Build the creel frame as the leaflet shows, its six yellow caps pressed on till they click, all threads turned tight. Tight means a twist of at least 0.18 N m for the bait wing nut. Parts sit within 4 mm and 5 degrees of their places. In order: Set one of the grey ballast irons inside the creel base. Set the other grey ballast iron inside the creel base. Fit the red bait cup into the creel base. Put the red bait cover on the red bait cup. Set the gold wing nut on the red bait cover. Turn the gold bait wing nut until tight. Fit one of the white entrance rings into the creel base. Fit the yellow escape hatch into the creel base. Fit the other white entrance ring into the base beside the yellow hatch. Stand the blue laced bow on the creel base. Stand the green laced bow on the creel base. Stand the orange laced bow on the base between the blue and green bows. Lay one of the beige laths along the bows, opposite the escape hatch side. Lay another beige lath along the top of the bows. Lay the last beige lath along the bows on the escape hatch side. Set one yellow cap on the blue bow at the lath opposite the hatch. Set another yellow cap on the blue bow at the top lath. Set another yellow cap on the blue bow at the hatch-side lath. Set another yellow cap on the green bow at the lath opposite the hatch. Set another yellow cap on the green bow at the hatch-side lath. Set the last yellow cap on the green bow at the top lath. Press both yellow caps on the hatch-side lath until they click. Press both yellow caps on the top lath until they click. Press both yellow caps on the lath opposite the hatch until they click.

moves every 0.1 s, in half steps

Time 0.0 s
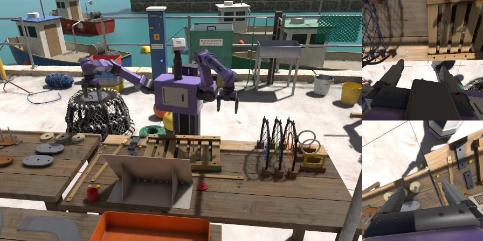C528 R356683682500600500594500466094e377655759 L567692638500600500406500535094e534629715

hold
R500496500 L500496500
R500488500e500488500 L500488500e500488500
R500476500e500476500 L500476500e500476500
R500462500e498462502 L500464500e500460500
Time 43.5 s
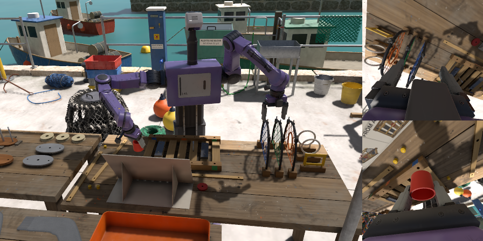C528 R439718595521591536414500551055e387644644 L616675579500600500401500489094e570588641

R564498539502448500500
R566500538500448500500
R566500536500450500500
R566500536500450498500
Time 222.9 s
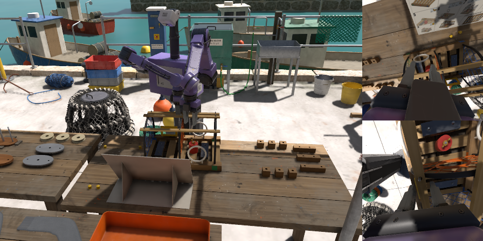C528 R494702656500600500490500401038e420613677 L510676573500600500414500551038e527583646

R494484501499502498500 L485516502500504500500
R485458502499506498500 L455544503500512500500
R460442503500518500500 L426574504500520500500
R428450503500530500500 L405590505500524500500
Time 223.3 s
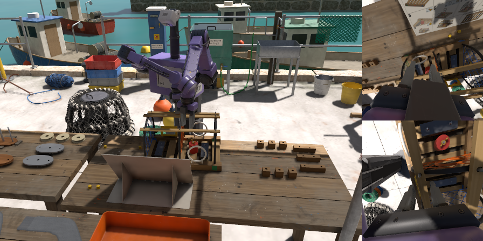C528 R492697656500600500486500401038e417611679 L505681573500600500416500555038e524585644

R401466505500542500500 L399598506500526500500
R387478506500546500500 L397600507500528500500
R386482507501548502500e412482564 L398600509500528500500
R386484507501550502500e418484570 L397600507498528501500
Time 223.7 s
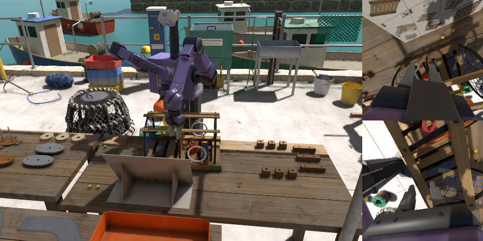C528 R475692656500600500463500407038e403607688 L488697574501600501426500567038e515593636

R385484506501550502500e421486575 L399600506498526501500
R385484506501550502500 L399602506499526503500
R383484507501550502500 L399600506498528501500
R383484507501550502500 L397602507498528501500
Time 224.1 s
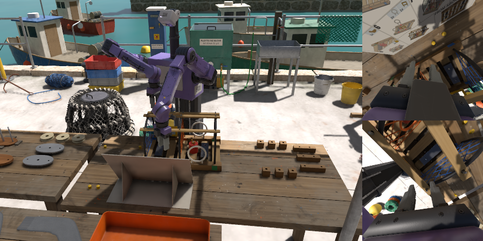C528 R456689657500600500438500421038e390606700 L472714575500600500437500577038e505605630

R383484507500550500500 L397600507498528501500
R383482507500550500500 L399600506499528503500
R383482507501550502500 L401600505499526503500
R383482507501550502500 L402600507498526501500
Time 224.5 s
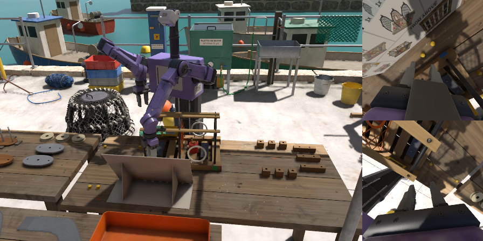C528 R437687658501600500419500442038e380607715 L455730576500600500450500586038e495621626

R383484507501550502500 L417594505498522501500
R383484507501550502500 L442584504498516501500
R383484507501550502500 L466562502
R385482506501550502500 L487536501
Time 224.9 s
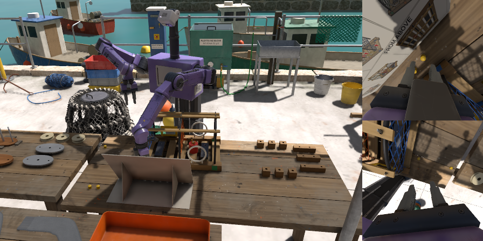C528 R418684659501600500406501467038e374610728 L444745577500600500459500591038e490638625

R385482506501550502500
R385482506501548502500
R382484505501548502500 L500500500500502500500
R380484506501550502500
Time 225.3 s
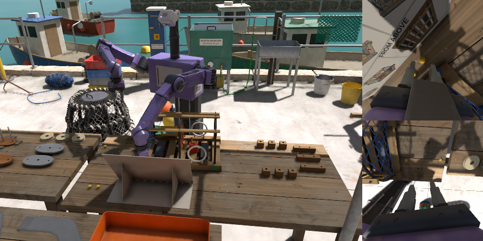C528 R400681660501600500400501494038e371613738 L443747577500600500459500591038e490640625

R380484506501550502500
R382482505501550502500
R382482505501550502500 L502500499
R382482505501550502500
